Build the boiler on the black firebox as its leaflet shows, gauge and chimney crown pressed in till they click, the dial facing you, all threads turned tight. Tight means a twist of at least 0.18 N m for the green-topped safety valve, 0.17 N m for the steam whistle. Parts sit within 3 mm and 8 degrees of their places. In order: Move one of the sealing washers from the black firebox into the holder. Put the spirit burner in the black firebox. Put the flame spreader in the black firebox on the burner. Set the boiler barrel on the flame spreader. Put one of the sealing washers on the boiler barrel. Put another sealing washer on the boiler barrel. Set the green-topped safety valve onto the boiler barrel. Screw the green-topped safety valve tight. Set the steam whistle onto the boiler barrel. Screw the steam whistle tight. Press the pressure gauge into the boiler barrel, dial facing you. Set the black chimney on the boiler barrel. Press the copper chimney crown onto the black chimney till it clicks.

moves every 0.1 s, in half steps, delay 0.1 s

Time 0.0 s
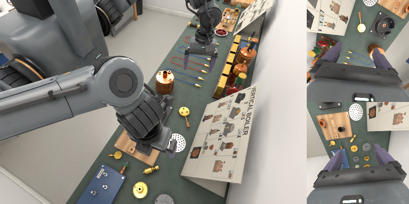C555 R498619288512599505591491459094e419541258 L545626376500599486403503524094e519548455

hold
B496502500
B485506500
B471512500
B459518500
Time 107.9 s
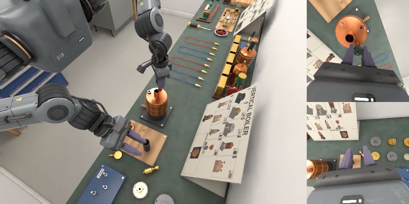C555 R486634292567571479470500405033e375564273 L504645372500600500478500597027e489541439

L502500500500562500500
hold
hold
hold
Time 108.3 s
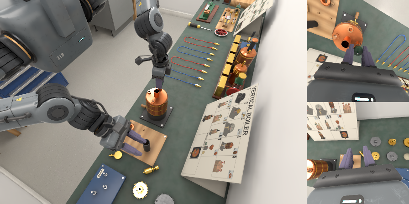C555 R486634292567571479470500405033e375564273 L504645372500600500525500597027e486538438

L502500500500500498511
hold
hold
hold
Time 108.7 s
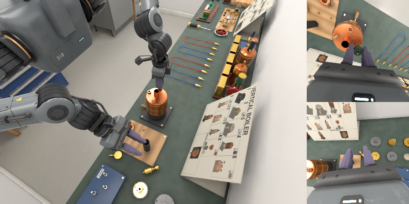C555 R486634292567571479470500405033e375564273 L504645372500600500525500597034e486538438

hold
hold
L498500500500476500500
L500500500500436502500
L500500500500408502500
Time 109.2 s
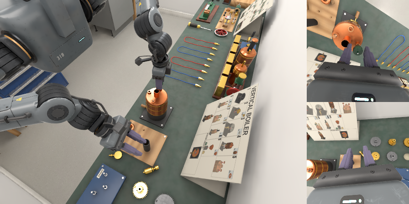C555 R486634292567571479470500405033e375564273 L504645372501600500518500598038e486538438

L500500500500400500500
L500500500500400500500
L500500500500400500500
L500500498500398500500
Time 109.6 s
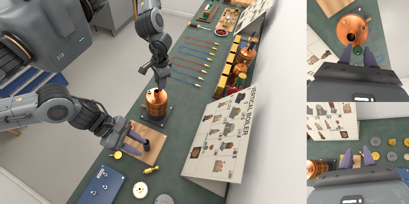C555 R486634292567571479470500405033e375564273 L504645372500600500448500585038e491543440

L500502498500398500500
L500502500500400500500e514518503
L498500500500400500500
L500500500500398500500
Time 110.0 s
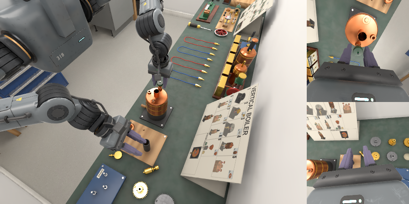C555 R486634292567571479470500405033e375564273 L504646372500600500403500524038e495548441

L500500500500398500500
L500500500500400500500
L500500500500400500500
L500500500500400500500e500502500
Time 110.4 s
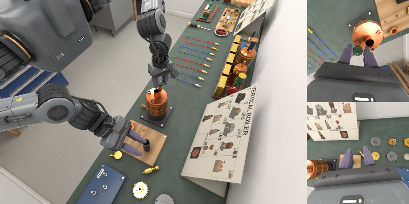C555 R486634292567571479470500405033e375564273 L504646372500600500414500449038e498554443

L500500500500400500500e496494498
L498500500500400500500e498498498
L500500500500398500500e500500498
L500500500500398500500e502504500
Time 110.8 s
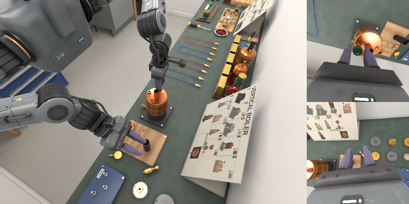C555 R486634292567571479470500405033e375564273 L504646372500600500473500404038e498554443

L500500500500400500500e498498498
L500500500500400500500
L500498500500398500500e498496500
L500500500500398500500e498496500
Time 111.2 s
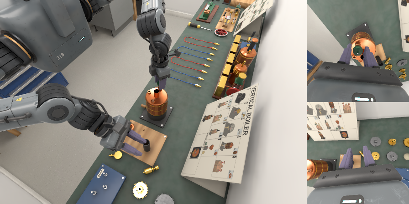C555 R486634292567571479470500405033e375564273 L504645372500600500548500412038e499555443

L500500500500400500500e500500500
L500502500500400500500e500500500
L500500500500398500500e502502500
L500500500500398500500e498496500
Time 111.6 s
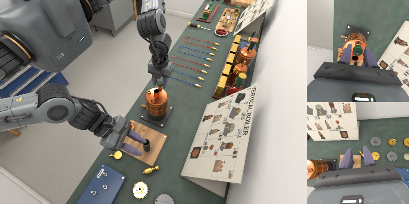C555 R486634292567571479470500405033e375564273 L504646372500600500596500471038e498554443

L500500500500400500500
L500498500500422500500
L500500500500462502500e502504502
hold
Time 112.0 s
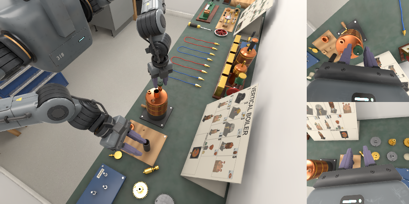C555 R486634292567571479470500405033e375564273 L504645372500600500592500540038e499556443

hold
hold
hold
L500500502500500498493e496490502
Le496488502
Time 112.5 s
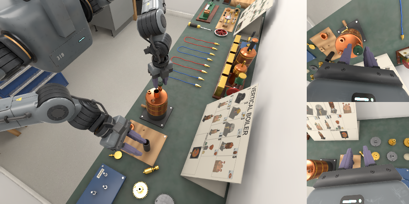C555 R486634292567571479470500405033e375564273 L504645372500600500590500544038e499555443

hold
hold
hold
L500500500500500500493
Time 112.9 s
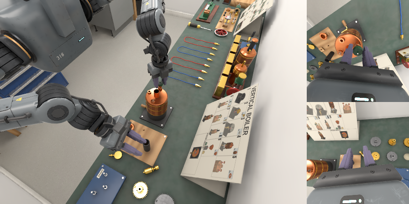C555 R486634292567571479470500405033e375564273 L504645372500600500590500544031e498554443

hold
L500500500500500500493
hold
L500500500500500500493
L500500500500508500500
L500500500500544500500
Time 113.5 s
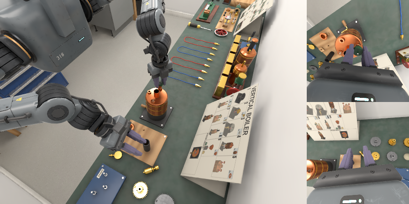C555 R486634292567571479470500405033e375564273 L504645372500600500590500544027e498554443

L500500500500582500500
L500500500500600500500e486476495
L500500500500604500500
L500500500500604500500
